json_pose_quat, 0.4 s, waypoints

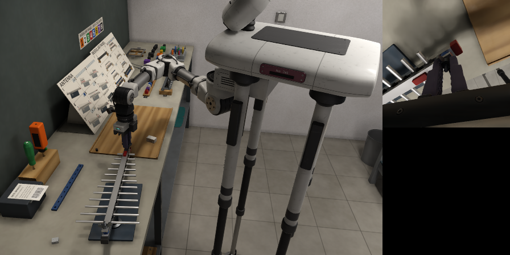R 548 239 126, 0 1 -100, 12 -99 -1, 13. Base. Camera -182 1115 917, 38 -76 -53, -88 -47 4
{"arm": {"position": [0.548, 0.239, 0.126], "rotation": [0.004, -0.998, -0.061, -0.001], "gripper": 0.013}, "base": [0.000, 0.000, 0.000]}

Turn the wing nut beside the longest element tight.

{"arm": {"position": [0.548, 0.239, 0.127], "rotation": [0.003, -0.956, 0.293, 0.003], "gripper": 0.000}}
